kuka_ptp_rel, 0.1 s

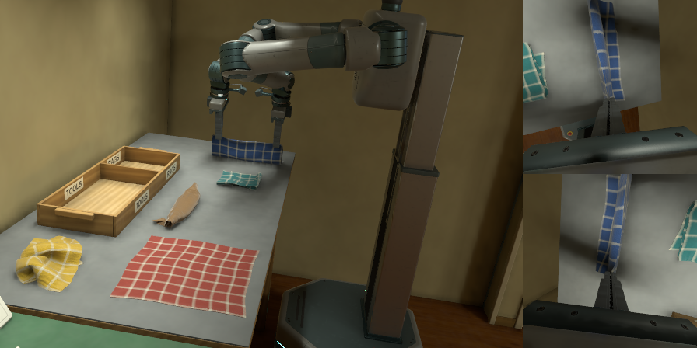R joints 87 20 -112 92 82 -80 -105, 605 -125 92, -1 -22 -98, 0 98 -22, 2. L joints 80 4 -110 117 65 -65 118, 378 -125 91, 0 -22 -98, -1 -98 22, 2. Torso joints 802. Base. Camera 253 1677 604, 9 -94 -34, -99 -13 10

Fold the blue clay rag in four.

R: PTP_REL {A1 -0.97, A2 -3.44, A3 -1.09, A4 -3.45, A5 0.03, A6 -1.35, A7 0.37}
R: GRIP(0.0)
L: PTP_REL {A1 -1.69, A2 3.44, A3 -0.71, A4 1.24, A5 -3.53, A6 2.83, A7 -0.88}
L: GRIP(0.4)
